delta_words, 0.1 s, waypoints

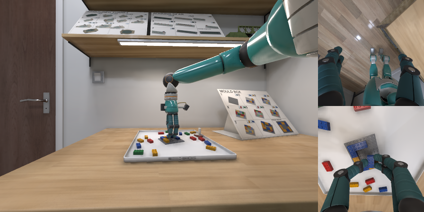R 53 121 472, 0 100 -1, 16 -1 -99, 12, tips 0 -15 145, 12 14 146, -12 14 147. L -377 -57 59, 0 100 0, 70 0 72, 126, tips 0 75 145, 12 -74 147, -12 -74 147. Base. Head -46 0. Camera 162, 0 0 100, 100 0 0

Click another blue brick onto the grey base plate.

R right 6 near 7 ccw 11 close 12t500506498i500496499m500495499 L up 1 B500500500 E501500
